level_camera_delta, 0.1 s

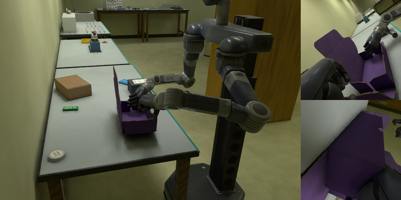R -122 627 1303, -89 41 -20, 22 -1 -98, 0, tips 18 37 106, 19 50 108, 7 45 63, -10 43 56, -22 42 51. L 4 515 997, -19 92 34, 52 39 -76, 15, tips 17 -25 106, 17 -68 108, 6 -43 75, -10 -41 66, -21 -39 60. Base. Camera 677, 1 41 91, 100 -2 0

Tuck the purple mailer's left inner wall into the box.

R500505499500499501500t502514493i504485488m500500500r500500500l501499501 L494508462507529506501t500500500i501500500m500500499r500500500l500500500
